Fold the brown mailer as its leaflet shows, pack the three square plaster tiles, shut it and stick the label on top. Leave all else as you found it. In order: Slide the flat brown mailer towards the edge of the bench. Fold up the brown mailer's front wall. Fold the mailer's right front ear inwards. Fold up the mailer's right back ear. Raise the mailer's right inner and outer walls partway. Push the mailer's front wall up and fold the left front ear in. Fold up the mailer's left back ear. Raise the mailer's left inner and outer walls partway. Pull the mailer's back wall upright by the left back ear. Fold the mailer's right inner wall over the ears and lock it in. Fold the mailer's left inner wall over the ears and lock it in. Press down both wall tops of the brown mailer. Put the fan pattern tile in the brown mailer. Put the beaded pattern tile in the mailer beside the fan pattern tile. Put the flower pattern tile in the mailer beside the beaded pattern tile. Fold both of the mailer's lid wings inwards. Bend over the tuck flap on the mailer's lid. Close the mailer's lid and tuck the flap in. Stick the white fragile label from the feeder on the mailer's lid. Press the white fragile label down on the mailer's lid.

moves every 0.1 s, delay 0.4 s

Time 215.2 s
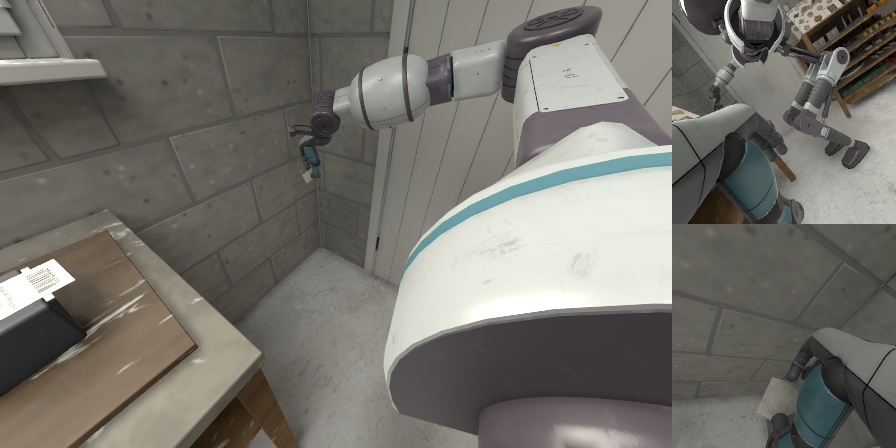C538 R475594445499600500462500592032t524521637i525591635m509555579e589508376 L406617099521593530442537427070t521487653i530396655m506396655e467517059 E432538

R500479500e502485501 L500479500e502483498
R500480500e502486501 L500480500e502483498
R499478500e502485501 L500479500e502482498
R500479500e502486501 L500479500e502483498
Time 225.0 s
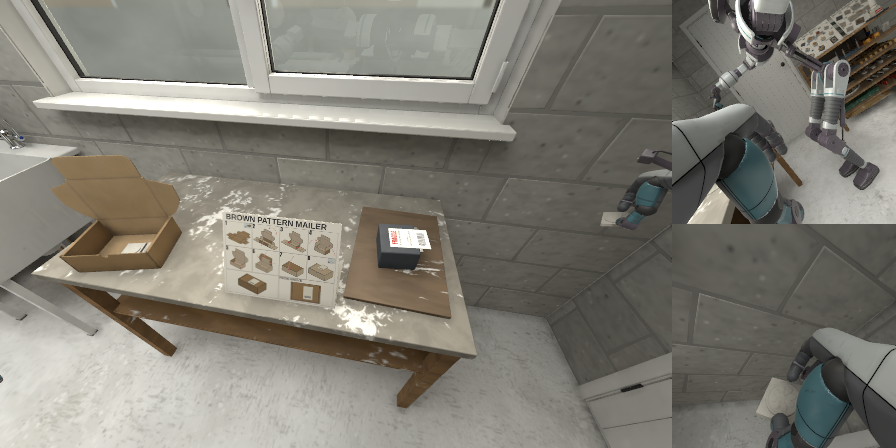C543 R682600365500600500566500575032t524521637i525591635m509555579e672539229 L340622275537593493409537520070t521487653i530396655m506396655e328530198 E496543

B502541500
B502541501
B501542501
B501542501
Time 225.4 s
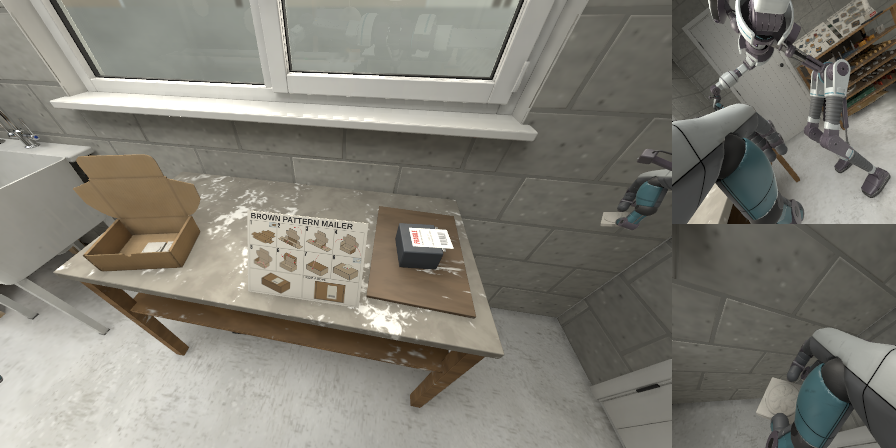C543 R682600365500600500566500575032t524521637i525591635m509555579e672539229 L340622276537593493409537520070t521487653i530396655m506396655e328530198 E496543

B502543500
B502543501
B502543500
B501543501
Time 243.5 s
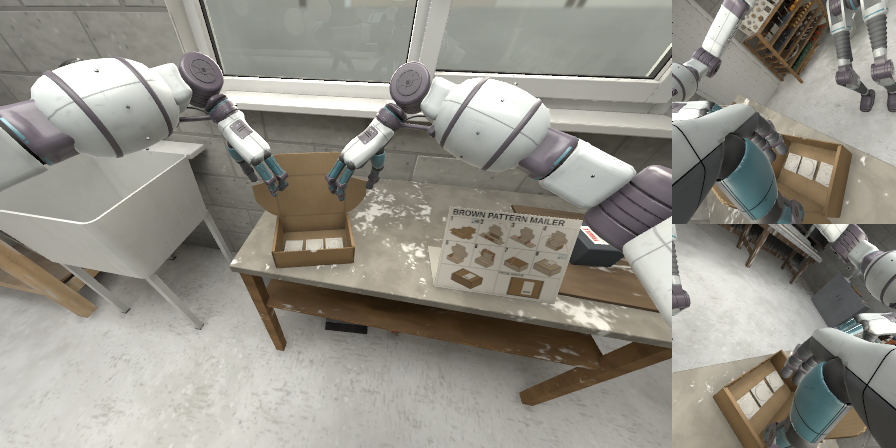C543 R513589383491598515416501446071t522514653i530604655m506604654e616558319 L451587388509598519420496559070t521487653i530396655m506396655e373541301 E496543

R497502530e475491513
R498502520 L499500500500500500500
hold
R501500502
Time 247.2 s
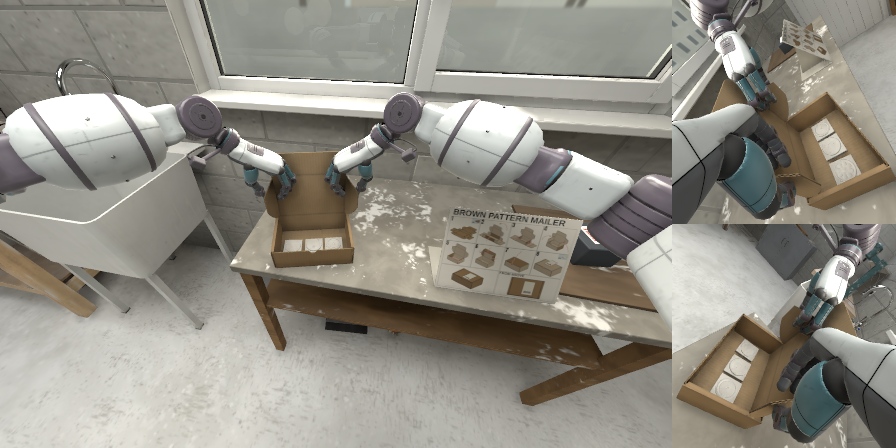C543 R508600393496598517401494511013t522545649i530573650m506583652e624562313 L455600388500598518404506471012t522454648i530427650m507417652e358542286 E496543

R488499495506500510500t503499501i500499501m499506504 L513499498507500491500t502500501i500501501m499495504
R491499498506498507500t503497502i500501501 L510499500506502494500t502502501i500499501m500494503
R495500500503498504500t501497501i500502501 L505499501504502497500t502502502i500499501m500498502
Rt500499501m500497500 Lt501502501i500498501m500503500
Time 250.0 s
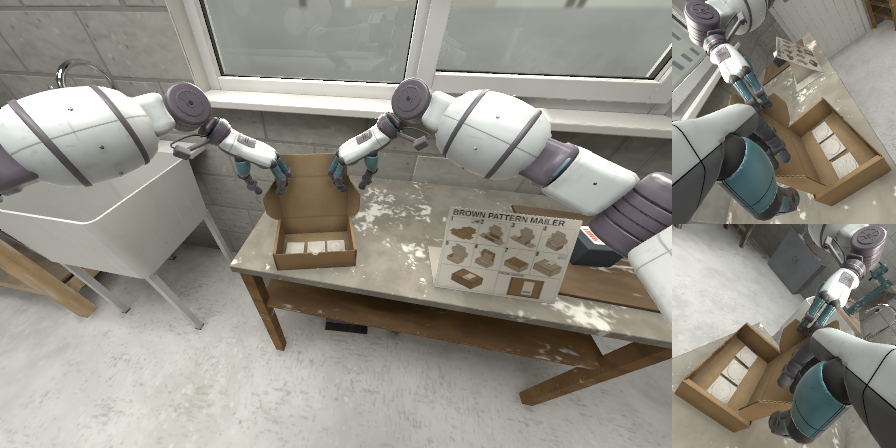C543 R511595393494598517401496490037t521529653i530587655m506587654e621560315 L452595388503598518400504492038t521471653i530413655m506413654e359545288 E496543

R485474491498524503500t500505500i500494500m500495500 L477488498492480491500
R481481492498526503500i500494500m500495500 L475496501491478490500e484499480
R481481493499526503500t500505500i500494500m500495500 L477498503491478490500e485498480
R482481492499527503500t500505500i500494500m500495500 L482498505492478491500e488499483
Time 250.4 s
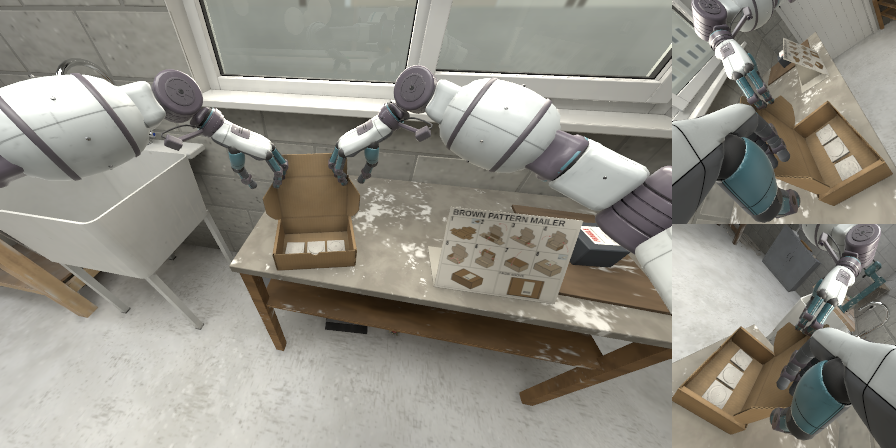C543 R510585391495598518400495499026t521535653i530581655m506582654e623555315 L448587387504599516402507483044t521474653i530410655m506409654e356542284 E496543

R483481492499527504500t500505500i500493500m500495500 L488498506492477491500e491498487
R483483493499526504500t500505500i500493500m500495500 L492499509492477491500e493497490
R482485497499526503500t500505500i500494500m500495500 L496500511492477490500e495497493
R481487501499527503500t500505500i500496499m500495500 L500501513492478490500
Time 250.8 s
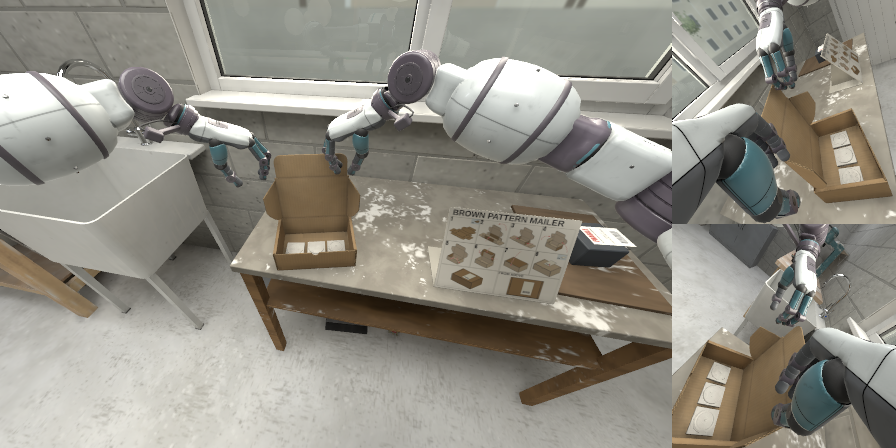C543 R503576388497599516407492535014t522541654i530574655m506576655e624549315 L439584387515599506413516453045t521474653i530410655m506409654e350542276 E496543

R481490504498527503500t500505500m500495500 L505501512493479491500
R481493507498526503500t500503499i500497499m500499500e473489516 L514501510493480492500
R482495511499526502500t501512496i500492497m500496498 L523500505495484494500
R482497514499527502500t502519493i499486495m501494497 L529500499
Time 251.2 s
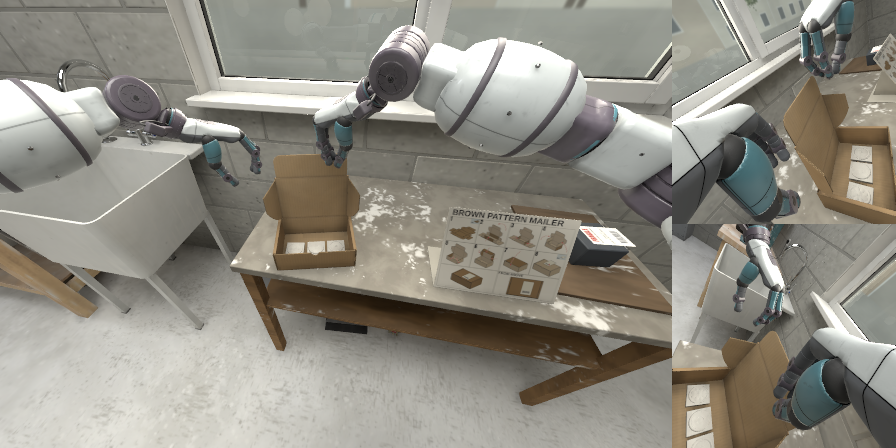C543 R496569386498599515427489568001t522547654i530566655m506570655e619544319 L437583390527596501436519425045t521474653i530410655m506409654e348540273 E496543

R482500517499527502500t501511496i499492497m500497498 L527501496500497500500
R481501519499527502500t501503499i500497499m500502501e461492517 L515500498
R484501516499523502500t501501499i500498499 L504500499500500500500
R490500508t501501499
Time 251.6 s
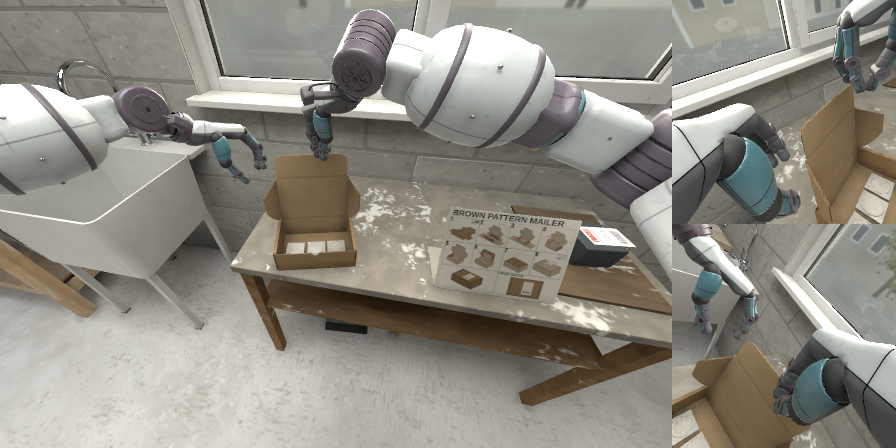C543 R488567389499599512458488590000t521551653i530564655m506565654e606541326 L444584394537593500459517410045t521474653i530410655m506409654e350539276 E496543

R497500502500504499500i500498499
hold
hold
hold
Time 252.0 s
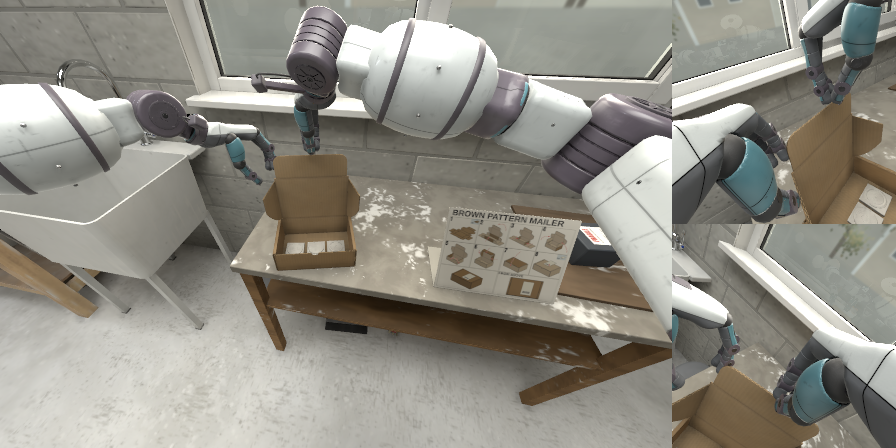C543 R481567396498599510491490599000t521551653i530565655m506566654e594539331 L449584393537593500460517410045t521474653i530410655m506409654e351538277 E496543

hold
R499501500
R499501500
hold
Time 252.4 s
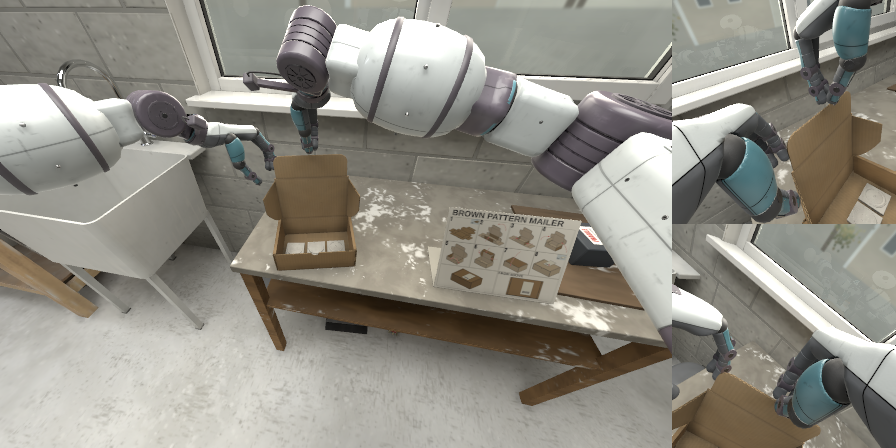C543 R481567396499599511493489599000t521550652i530565655m506566654e593538331 L449584393537593501460517410045t521474653i530410655m506409654e350538277 E496543

hold
hold
R499505500 L501511499501502500500e500502500
R499509500501500501500 L502521499501503500500
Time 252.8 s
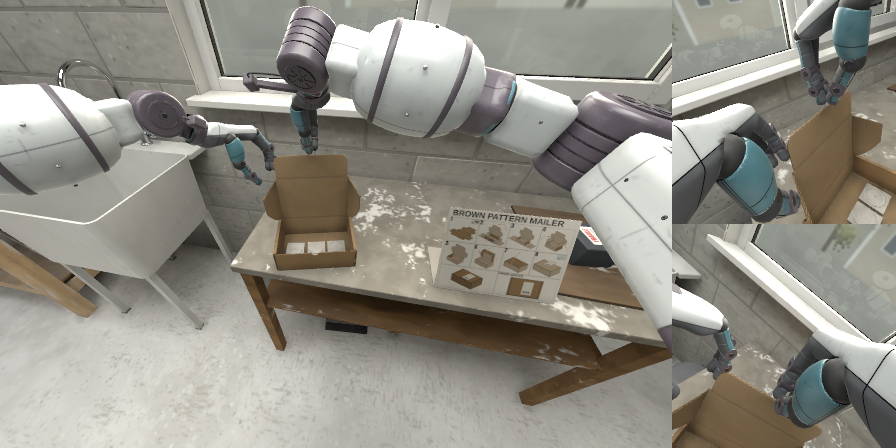C543 R481567396500599511492489599000t521550652i530565655m506566654e593538331 L449584393537593500460517410045t521474653i530410655m506409654e351538277 E496543

R499512501 L503528498500504500500
R500511501 L503527499500504500500
R501510500 L503527498501504500500
R501508499 L503524498501503499500
L502515498e500506500
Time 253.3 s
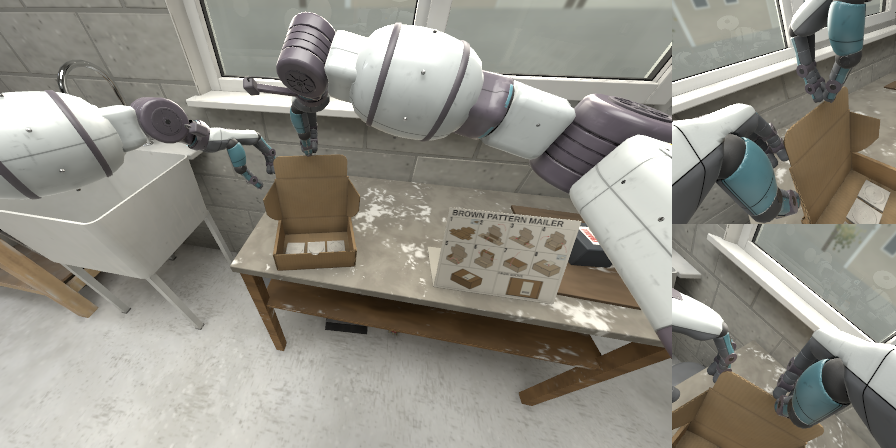C543 R481569396499599511492489599000t521550652i530565655m506566654e593540331 L450590393537593500457517411045t521474653i530410655m506409654e351541277 E496543

R500507501i500495499 L500507500500501500500
hold
Rt501505499i500493499m500503503 L500501501
hold
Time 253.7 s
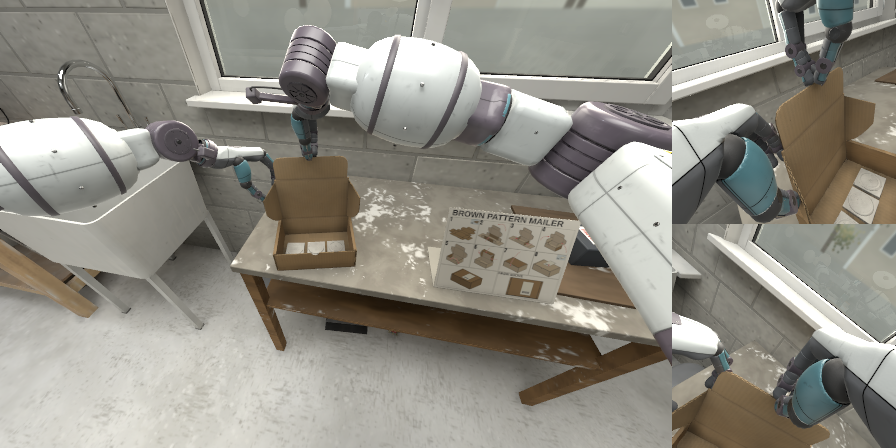C543 R481571396499599512492488599000t521550652i530565655m506562651e594542331 L451600392538593499453518414045t521474653i530409655m506409654e351546278 E496543

Rt501506499i499494498
R500505496501500500500
R501504486504500500500
R502505478507500500500e511503496
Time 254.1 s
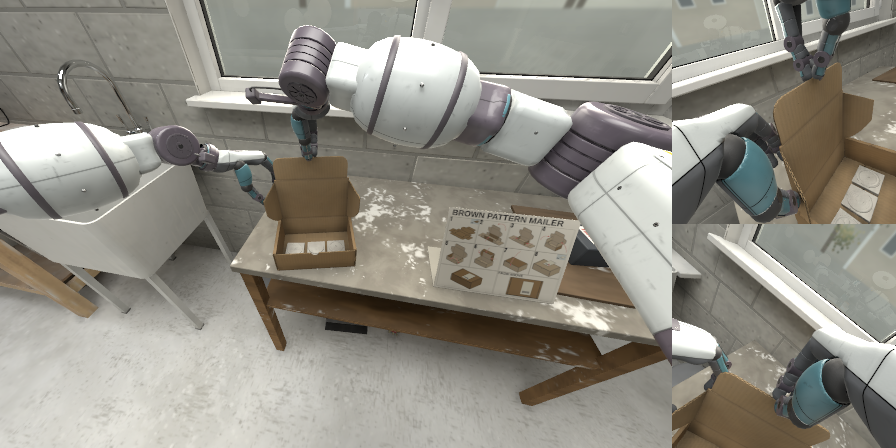C543 R481571396499599512492488599000t521549653i531563655m506561651e593542331 L451600392537593499452518414045t521474653i530409655m506409654e351545278 E496543

R502510474510500501500e512505495
R502516473512500501500t501507498i500497498e514510494
R502523473513500501500i500494498e511515495
R501531477513500501500t501506498e510520495
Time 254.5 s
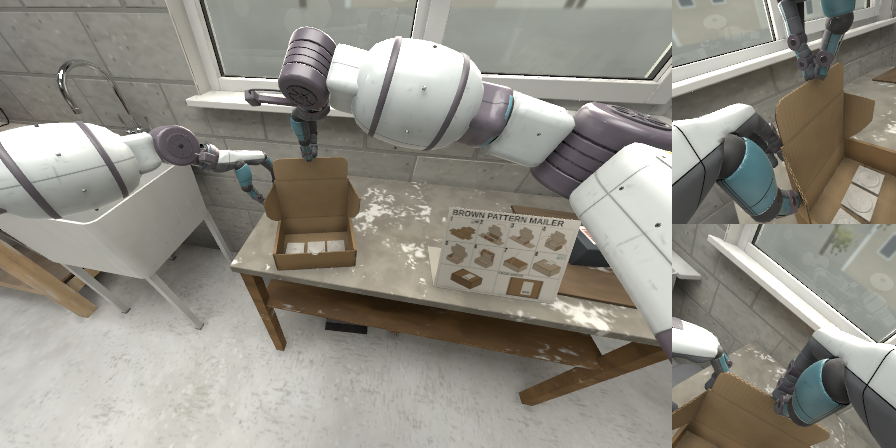C543 R481571392499599516492484598000t521550653i530563655m506562652e596542330 L451600391537593499452518414045t521474653i530409655m506409654e351545278 E496543

R501539482513500501500e508526495
R500541488512500501500e505527496
R500540492511500501500i499494498e501525497
R500536497509500500500
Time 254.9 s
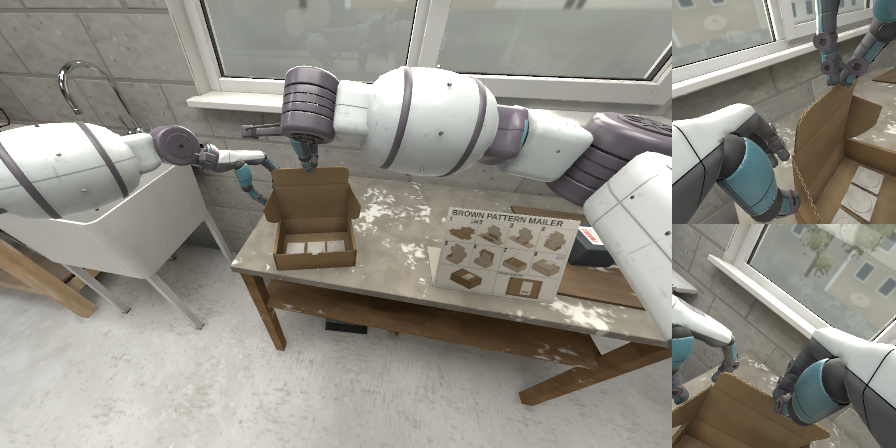C543 R482574382497594534493466594000t521550653i530563655m506561651e601546329 L451600392537593499452518414045t521474653i530409655m506409654e351545279 E496543

R499533502508500500500
R499530507506500500500t501506498i499497498
R499526512505500501500t501507498m500502501e499514498
R500520512t502509498i500496498
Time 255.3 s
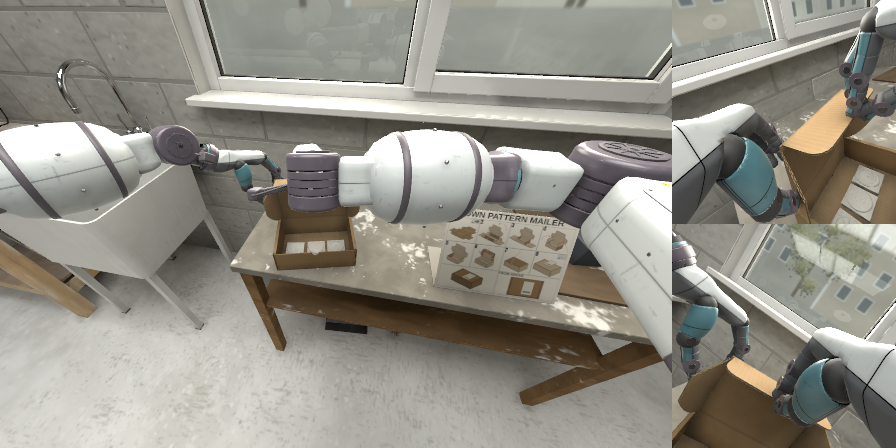C543 R482589377496587549494450587000t521550653i530563655m506562652e602556326 L451600391537593499452518414045t521474653i530409655m506409654e351545278 E496543

R500513509t502503499i500498499m500501500
R501503501499500499500
R501491493497500499500t501502499i500498499
R501480490495500500500
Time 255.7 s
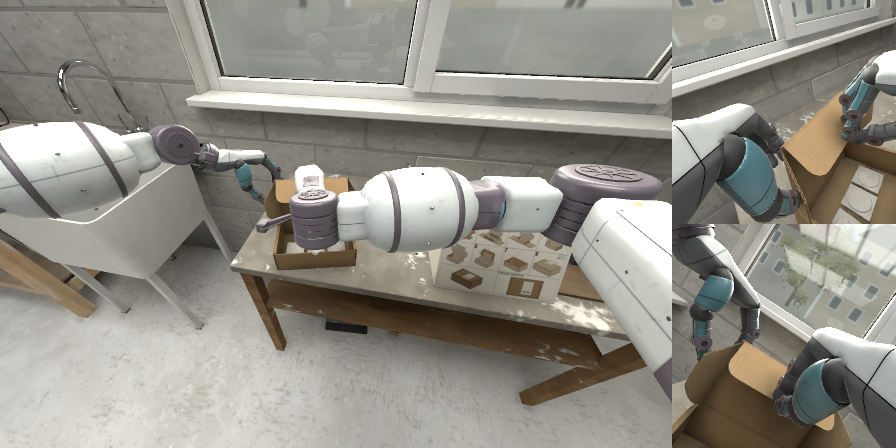C543 R482599381495582557494443582000t520551653i530564655m506565654e602562326 L451600391537593499452518414045t521474653i530409655m506409654e351545278 E496543

R501473490492500500500t501502499e501481502
R501470496490500499500e499475504
R500469501487500499500e498474504
R499472499486500499500e497478504
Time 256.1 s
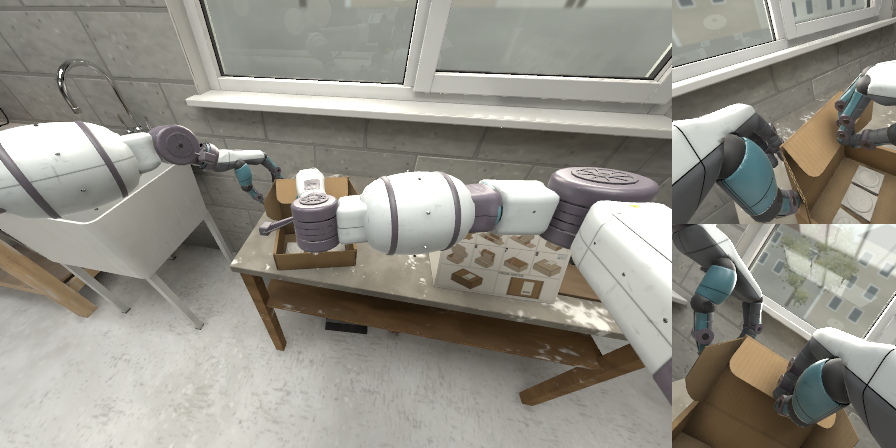C543 R482599380496584555494445583000t520551653i530564655m506565654e602561326 L451600391537593499452518414045t521474653i530409655m506409654e351545278 E496543

R500472492488500499500
R501481489492500499500
R501489493496500499500
hold
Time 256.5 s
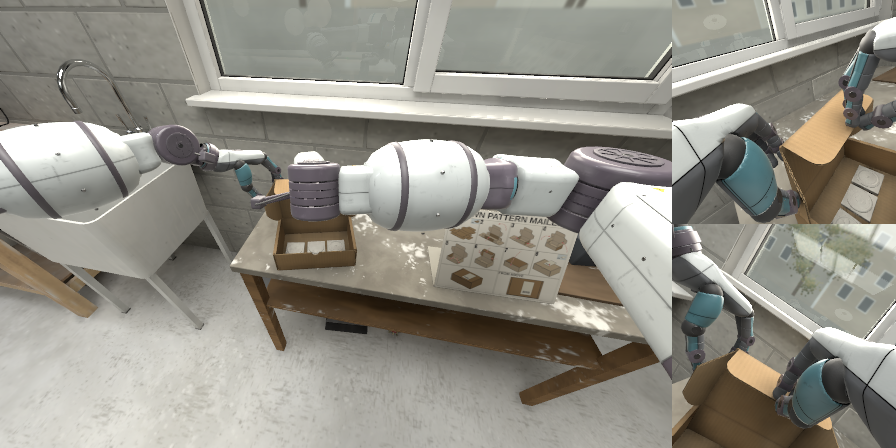C543 R482587378497591541494459591000t520550652i530565655m506565654e602551327 L451600391537593499452518414045t521474653i530409655m506409654e351545278 E496543

R500500501
hold
hold
hold
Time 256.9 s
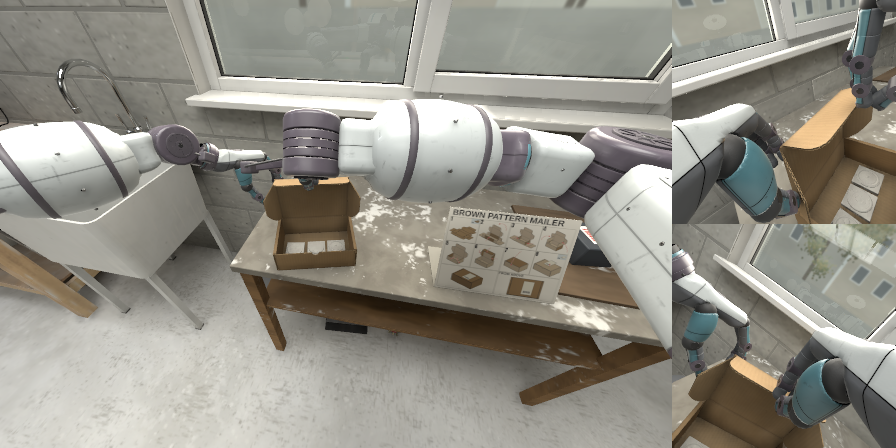C543 R482580374498595532493468594000t520550652i530565655m506565654e601548328 L451600391537593499452518414045t521474653i530409655m506409654e351545278 E496543

R501500500
hold
hold
hold
R519493500497491505500t501500500i500501500m500503501e534516482
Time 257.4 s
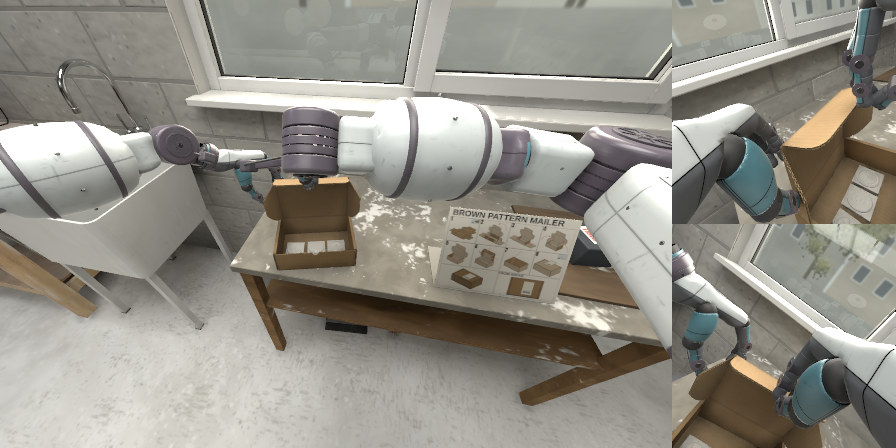C543 R482580374498595532493468595000t520550652i530565655m506565654e601548328 L451600391537593499452518414045t521474653i530409655m506409654e351545278 E496543

R538487500494482509500t501489501i500511501m499512501e568520462
R552487509492478512500t500478501i501522501m500514500e580513450
R549491518492477512500t500476501i500527501m500519500e569504451
R542498529492479512500t500484500i499517499m500516500e551503459 L500501500
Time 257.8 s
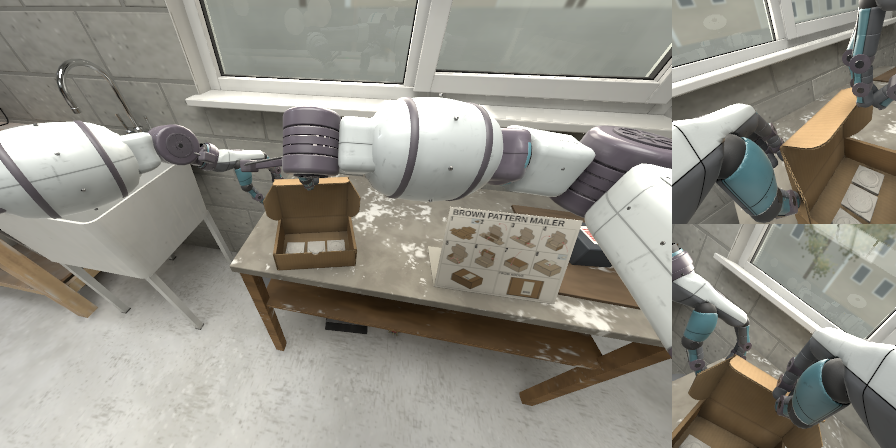C543 R485579374495595530489469595000t521550652i530565655m506566654e607550326 L451600391537593499452518414045t521474653i530409655m506409654e352545278 E496543

R534502535493481511500i499506499
R532505538494483510500
R531506537495484509500
R526514529496488508500
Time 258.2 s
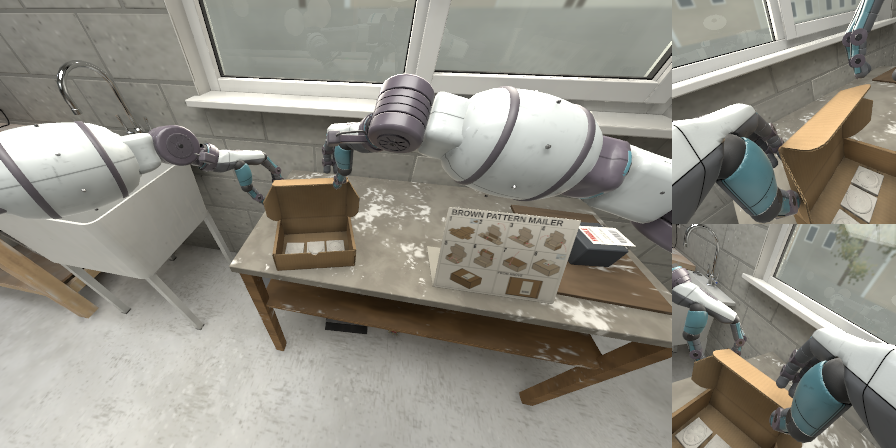C543 R502576380474595515464476590041t521527653i530591656m506586654e632553308 L451600392537593499452518414045t521475653i530409655m506409654e351545278 E496543

R516522518497493506500
R507519509
R501508503
hold
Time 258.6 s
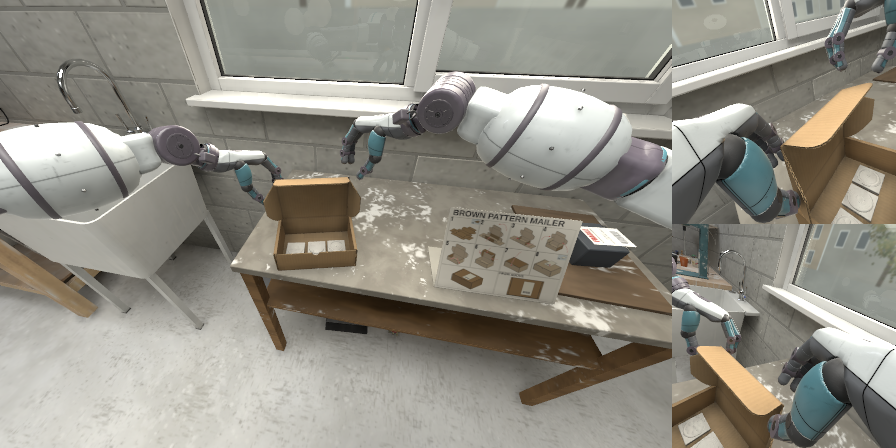C543 R514579393462592500448478582046t521525653i530591655m506591654e638556303 L451600392537593499452518414045t521475653i530409655m506409654e351545278 E496543

hold
hold
R501517500 L500500499501500499500
R501532500501499500500e502510496 L500501497502500498500
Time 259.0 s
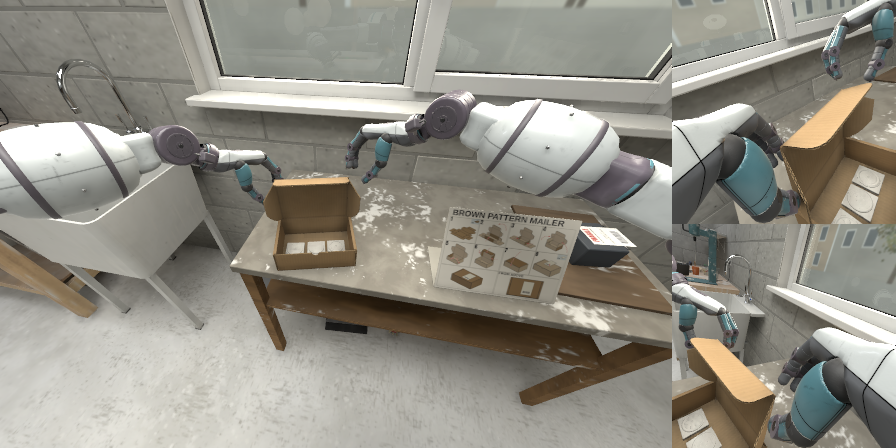C543 R515584396459591498446478581046t521525653i530591655m506591654e638559302 L451600392537593499452518414045t521475653i530409655m506409654e352545278 E496543

R501542500 L499501495503500498500
R501536500 L500501495503499498500
R497525497 L500500496501496498500
R493509495 L502501497500493498500
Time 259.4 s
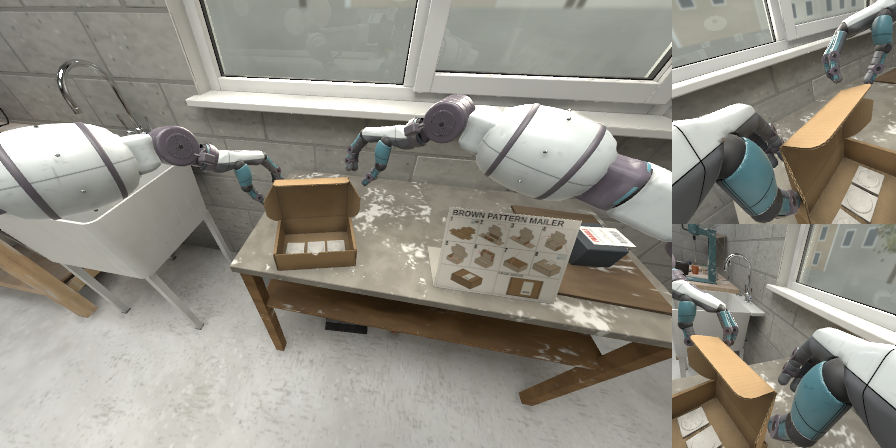C543 R515591395459591498446478581046t521525653i530591655m506591654e638561301 L451600391538592500452520414045t521475653i530409655m506409654e351546277 E496543

R491502493501505501500 L506501496501490498500
R490501491501509502500 L509501494502488498500e497488496
R487500491502507502500 L514500494e499491499
R485500493502501502500 L516500495502499499500e502498503
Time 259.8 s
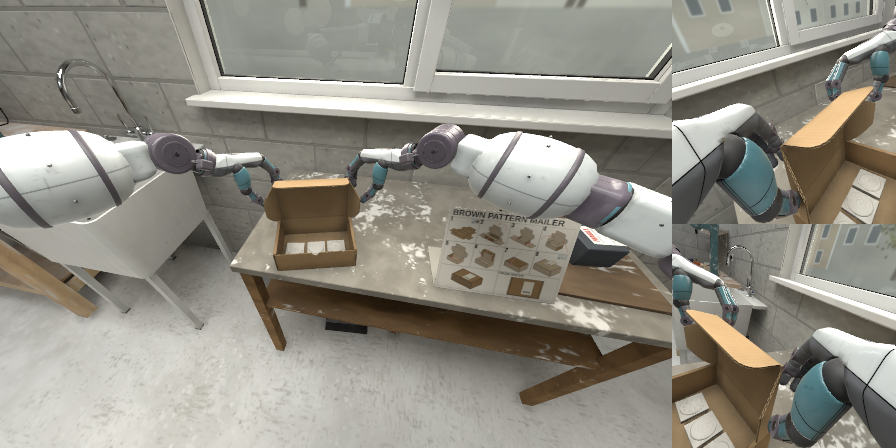C543 R514601395459591499446477581046t521525653i530591655m506591654e638565300 L451600389541591504457523412045t521475653i530409655m506409654e349546274 E496543

R488502491504497504500t501501500 L513503493505503497500
R493506488506496506500 L507507489507504495500
R497508483506492505500e510503488 L504509484506508496500
R499512480504488502500i500499499 L504511481504512498500
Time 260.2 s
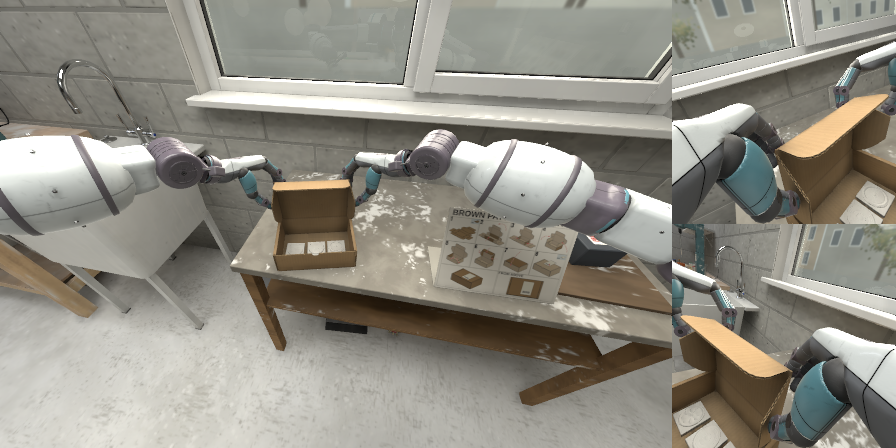C543 R509601392457590504453474584047t521524653i530591655m506591654e638567300 L456601388542590511467526409045t521475653i530409655m506409654e349543274 E496543

R500514482502488500500t501502500 L503514482502512500500t502500500
R500518484501490500500 L502517484501510500500
R501519486500492500500 L501519486500508500500t501499500e497514494
R501520486500495500500 L501520486500505500500
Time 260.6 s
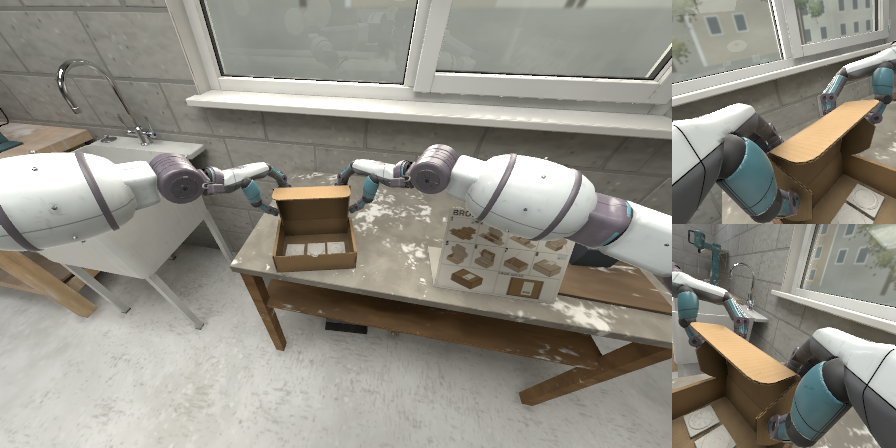C543 R508604386452587506446465576046t521524653i530591655m506591654e641568296 L459604382547587513458535416046t521475653i530409655m506409654e347546271 E496543

R502519488500498501500t500501500i500498500 L501519488501502499500
R501517491501499502500 L501517491
R501512495 L500511494500500499500i500502500
R500506498500500500500i500498501 L500505498
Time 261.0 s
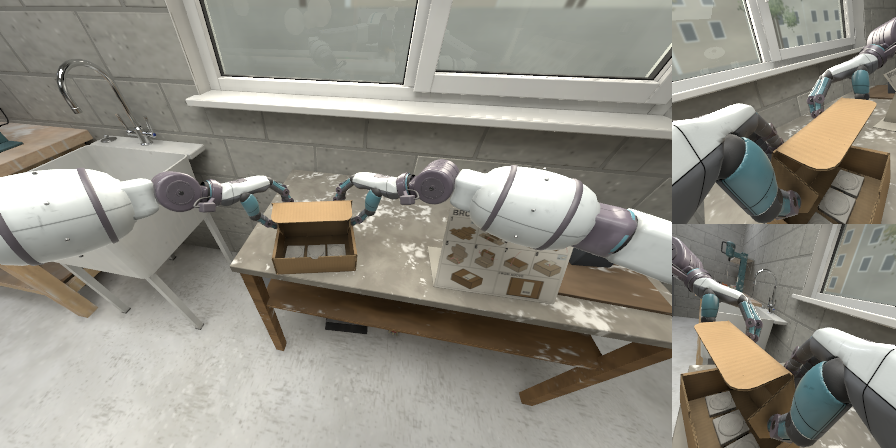C543 R508611379451587501438464570046t522525653i530592654m506591654e643570293 L460611375548587509449536422046t522476653i530408655m506409654e346551268 E496543

Lt501498499
Ri500497500
Lt501497499i500502500
R502494501t501498500i499500500m500502500e501493501 Lt501497500
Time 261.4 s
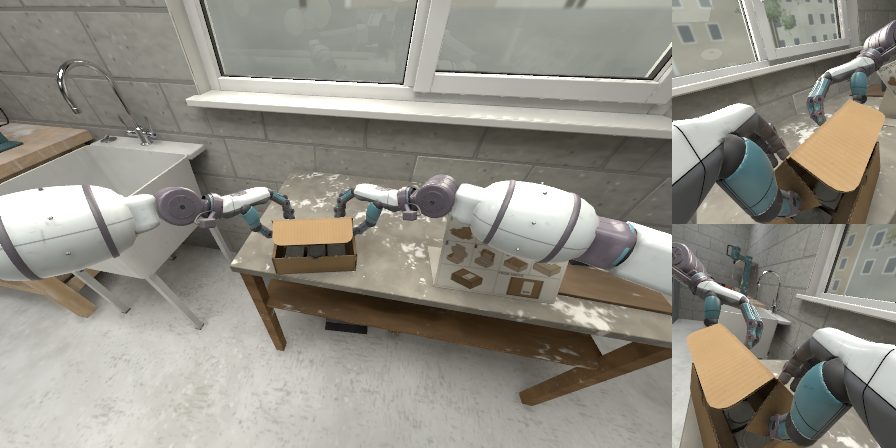C543 R508615377450586502438462569046t521525653i530592654m506591654e644572291 L460615373549587510449537422047t521476653i530408655m506409654e345554266 E496543

R508478502499501499500t501494500i500505500m500506500
R508465501497503495500t501489500i500510500m500509500
R498463493493506489500t500487500i500512500m500511500e495486511 Li500503499
R486467488490510484500t499488500i500512500m500511500e484488523
R479472486488513481500t499490500i500511500m500511500e476483533
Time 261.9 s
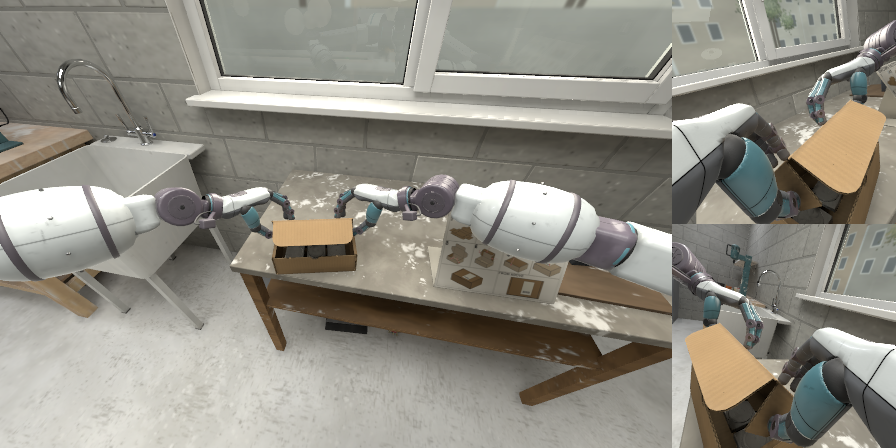C543 R509614377450587502438463569047t521524653i529591655m506592654e645570291 L460616373549587509449537422046t522475653i530409655m506409654e345554266 E496543

R476476487488514480500
R473482488489513480500
R469489490489513480500 Li499504500
R464499493489512481500
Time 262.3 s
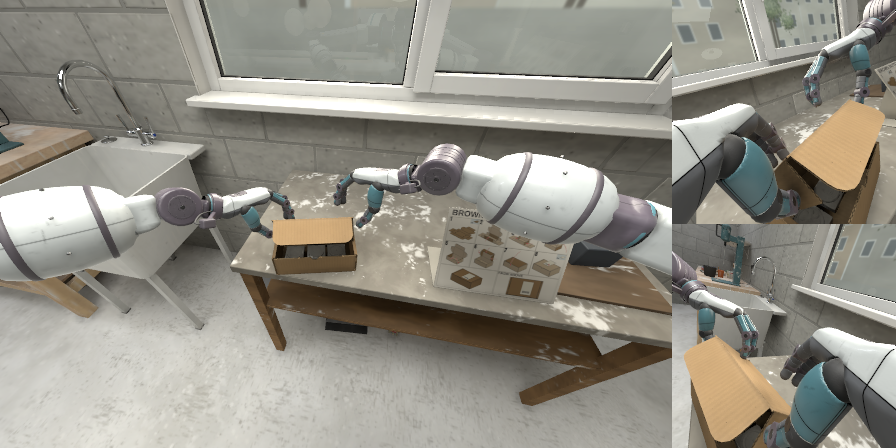C543 R508600373464593497441480578075t521510653i530605655m506605654e640564299 L460615373549587509449537422045t522474653i530408654m506409654e345554266 E496543

R459506496489512482500e433481546
R458513499490511483500e430484541
R464517500492509485500e439490531 Lt500499500
R477523499495505490500
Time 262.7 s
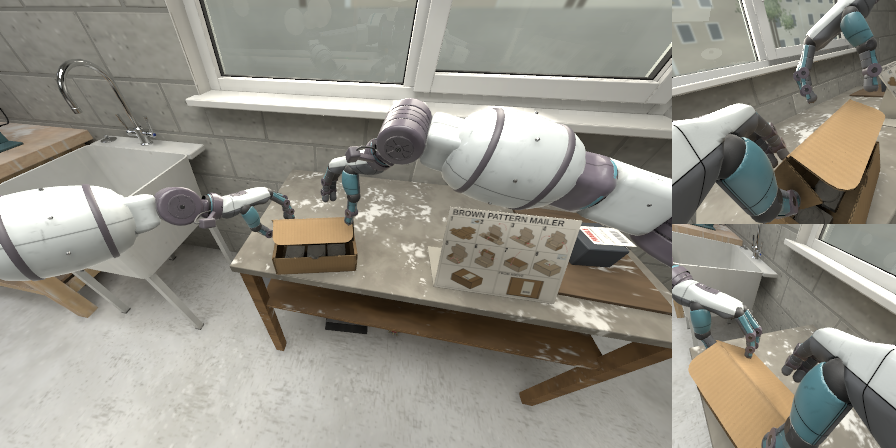C543 R497594368488598485456508589085t521505653i530611655m506611654e621556316 L460615373549587509449537422045t522474653i530409655m506409654e345554266 E496543

R489523498499502496500 L498499504500502501500
R498517496502501499500 L494495514501506502500i500504499
R500508496 L492494524502511504500
R500505497 L497498530502518507500t500499501i501500500
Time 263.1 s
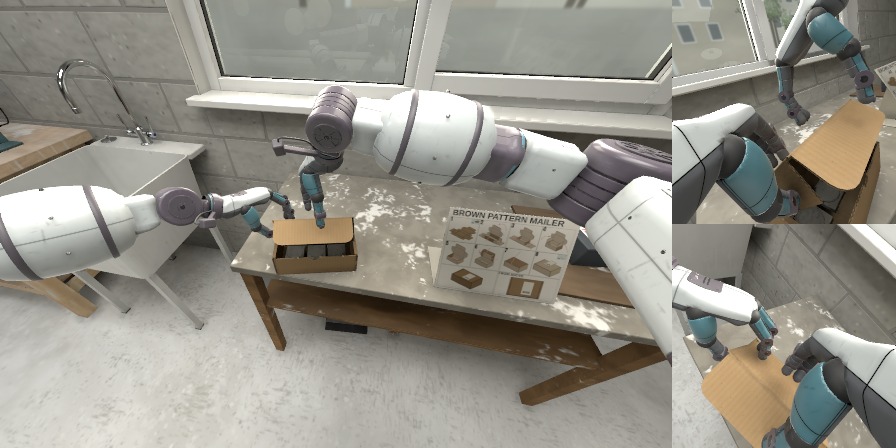C543 R483600366506596472473529592085t521505653i530611655m506611654e598552329 L460616373549587509449537422045t522474653i529409655m506409654e345554266 E496543

R500504499500499500500 L502504532502523508500i500497500e529516539
Ri500498500 L506507532503525509500t500501500i500497501
L506508531503525509500
R500501499i501499500 L507507530503525509500
